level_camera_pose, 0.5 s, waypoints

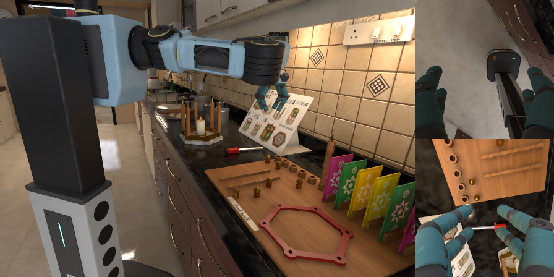R 234 157 829, -1 100 1, -98 -1 -19, 33, tips 18 -25 131, 19 25 131, -19 25 131, -19 -25 131. L -478 56 1121, 0 100 0, 94 0 -33, 112, tips 19 66 131, 19 -66 131, -19 -66 131, -19 66 131. Base. Camera 415, 0 32 95, 100 -1 0
R559539457499600501402499481033t500500500i500500500m500500500r500500500 L381514530500600500594500467112t500500500i500500500m500500500r500500500 B500500500

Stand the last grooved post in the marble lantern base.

R598551420500600501401500515033
